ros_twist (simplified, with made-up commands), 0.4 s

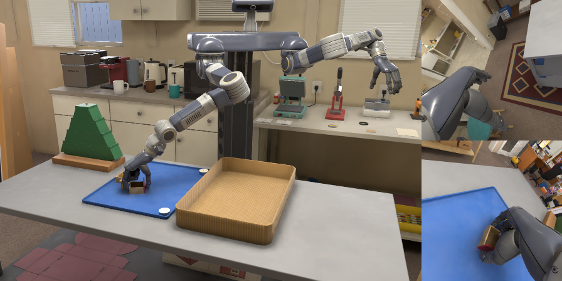R 354 -590 28, 0 0 -100, -17 -98 0, 40, tips 15 9 124, 15 84 125, 7 44 68, -10 40 60, -21 39 55. L 366 472 336, 0 0 -100, -100 0 0, 96, tips 15 12 123, 21 -106 124, 4 -106 125, -13 -107 122, -28 -104 102. Base. Camera 1631 -737 629, -90 31 -32, 32 95 0

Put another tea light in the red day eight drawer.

right_twist: {linear: {x: 0.000, y: 0.000, z: 0.006}, angular: {x: 0.00, y: 0.00, z: 0.00}}
right_gripper: {position: 0.038}
right_thumb: {thumb_x: -0.001, thumb_y: 0.006, thumb_z: 0.000}
right_index: {index_x: 0.000, index_y: -0.004, index_z: 0.000}
right_middle: {middle_x: 0.000, middle_y: 0.000, middle_z: 0.009}
right_ring: {ring_x: 0.000, ring_y: 0.001, ring_z: 0.007}
right_little: {little_x: 0.000, little_y: -0.001, little_z: 0.006}
left_twist: {linear: {x: 0.000, y: 0.000, z: 0.000}, angular: {x: 0.00, y: 0.00, z: 0.00}}
left_gripper: {position: 0.096}
left_thumb: {thumb_x: 0.000, thumb_y: 0.000, thumb_z: 0.000}
left_index: {index_x: 0.000, index_y: 0.000, index_z: 0.000}
left_middle: {middle_x: 0.000, middle_y: 0.000, middle_z: 0.000}
left_ring: {ring_x: 0.000, ring_y: 0.000, ring_z: 0.000}
left_little: {little_x: 0.000, little_y: 0.000, little_z: 0.000}
cmd_vel: {linear: {x: 0.000, y: 0.000}, angular: {z: 0.000}}
